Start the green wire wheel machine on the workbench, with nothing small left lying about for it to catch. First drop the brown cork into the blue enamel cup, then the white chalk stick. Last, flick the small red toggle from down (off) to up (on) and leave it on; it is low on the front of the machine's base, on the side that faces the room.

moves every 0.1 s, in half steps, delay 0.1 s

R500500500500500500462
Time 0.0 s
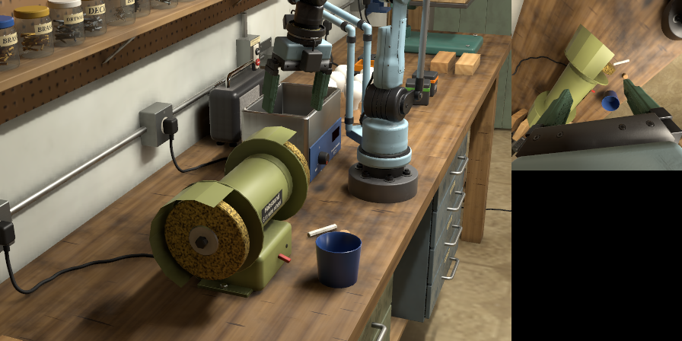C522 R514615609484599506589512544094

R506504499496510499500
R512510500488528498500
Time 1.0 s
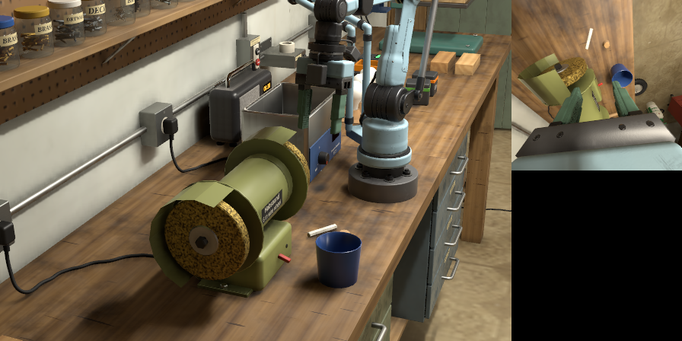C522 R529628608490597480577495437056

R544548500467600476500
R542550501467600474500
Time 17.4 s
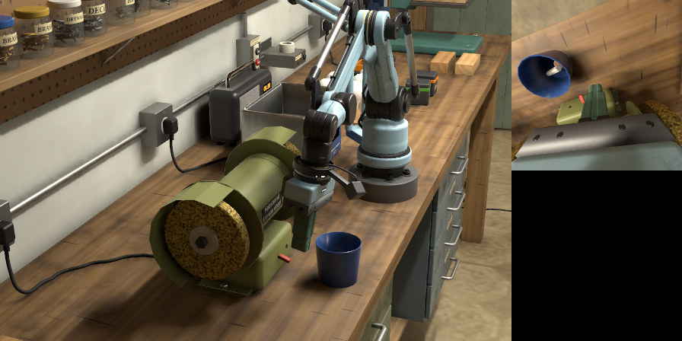C522 R514664561485599508455500411000

R492522517559464496500
R491526521553472495500
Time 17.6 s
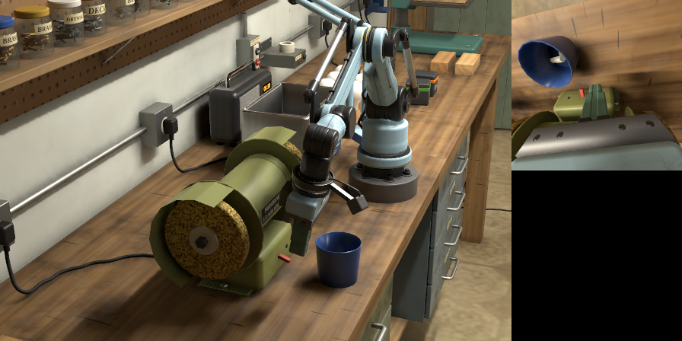C522 R514666562484595525467519408000

R493528523545480494500
R493530521533488494500
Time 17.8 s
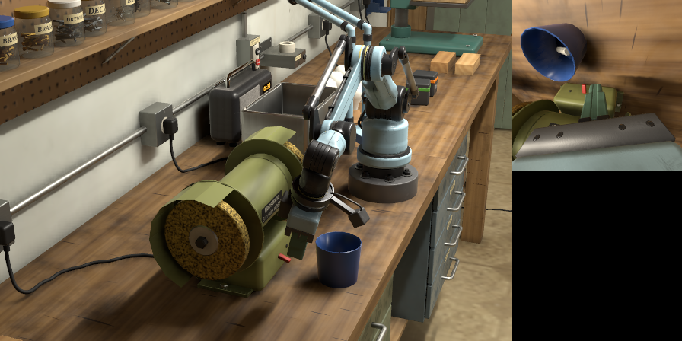C522 R513669565484591539474534410000

R495528520519494496500
R496520514508498499500
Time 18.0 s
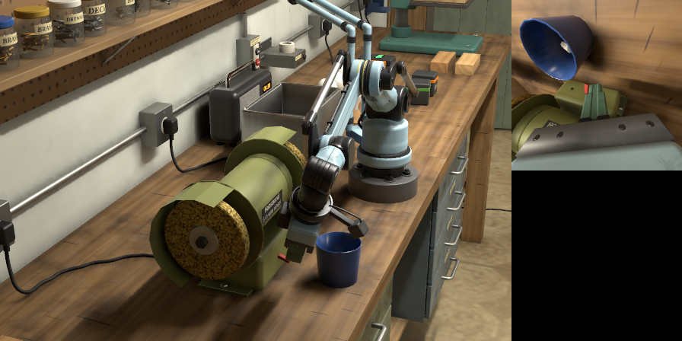C522 R512672567484588546477542412000

hold
hold
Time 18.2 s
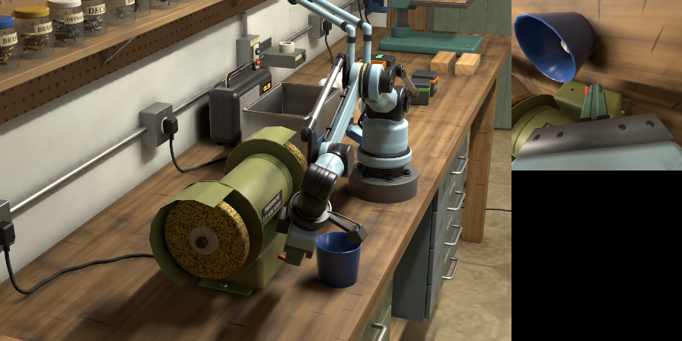C522 R512673567484587547477543413000

hold
R499510506
R496522512
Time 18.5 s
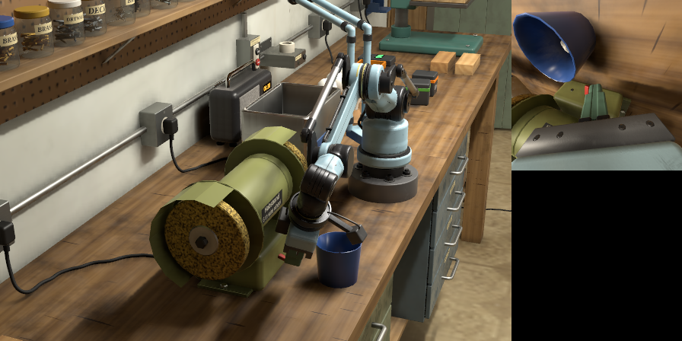C522 R512673567484587547477543413000

R495534520
R495536522
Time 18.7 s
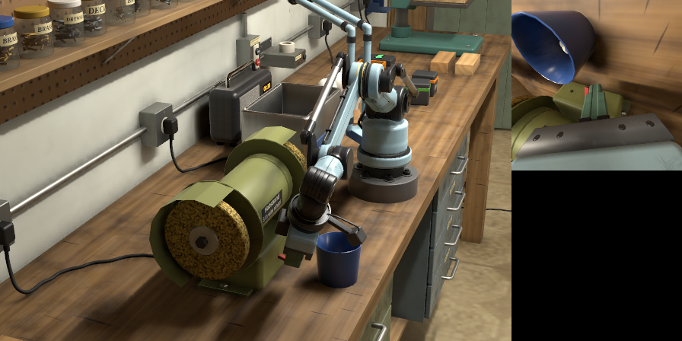C522 R512675569484587547477543413000

R495534522
R495528520
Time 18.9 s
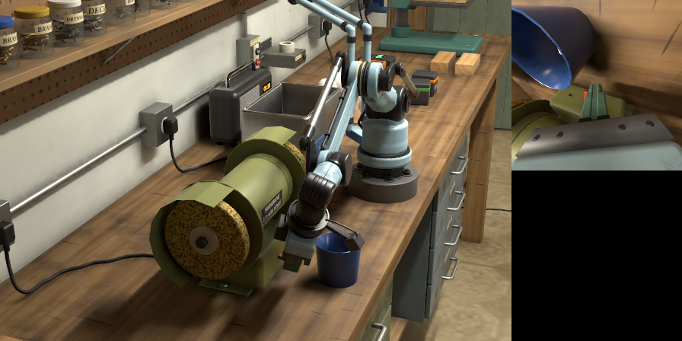C522 R511679571484587547477543412000

R496522516
R496514512
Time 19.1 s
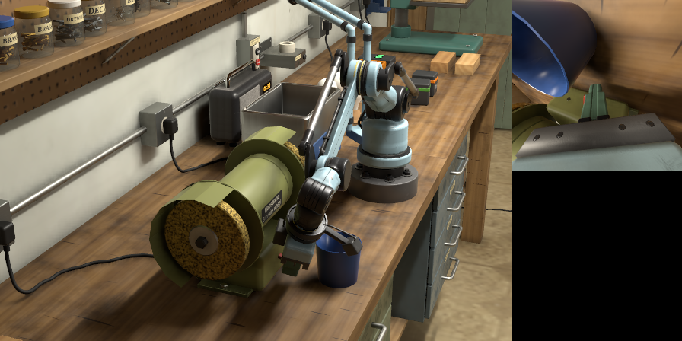C522 R511681573484587547477543412000

R501500506
R503486504
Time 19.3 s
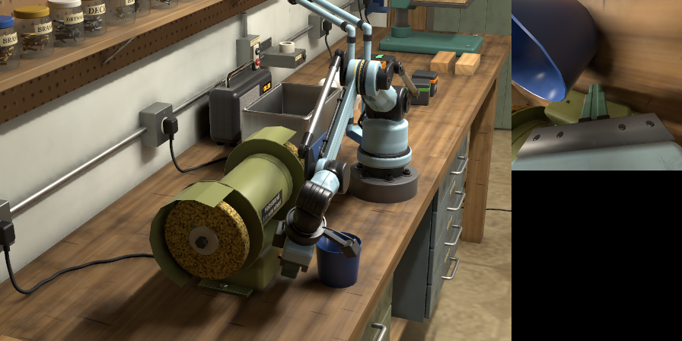C522 R511683574484587547477543412000

R506476503
R502474502
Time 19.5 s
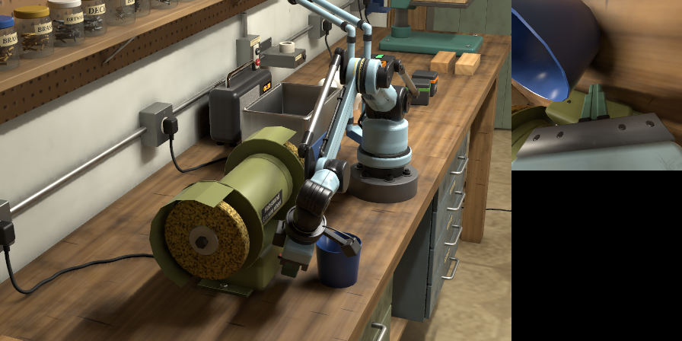C522 R511682574484587546477542412000

R500478502
hold
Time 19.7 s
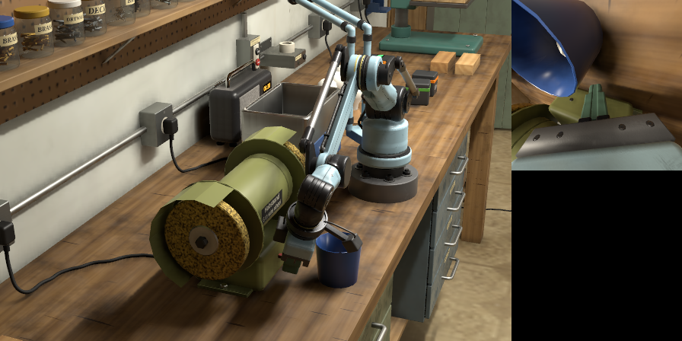C522 R511680574484587546477542412000

hold
hold
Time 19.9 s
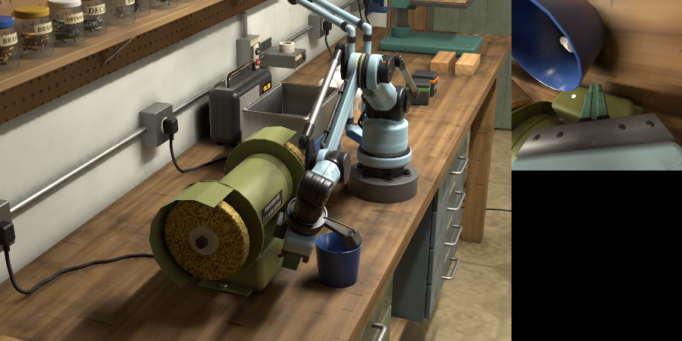C522 R511678574484587546477542412000

hold
R502484488500498500500
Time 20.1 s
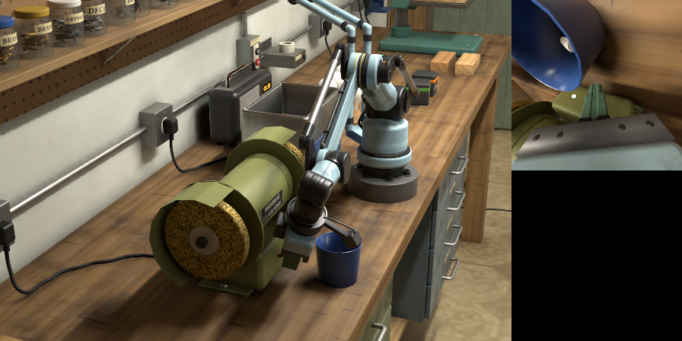C522 R511678574484587546477542412000

R503468476498492500540
R511442463494478499540
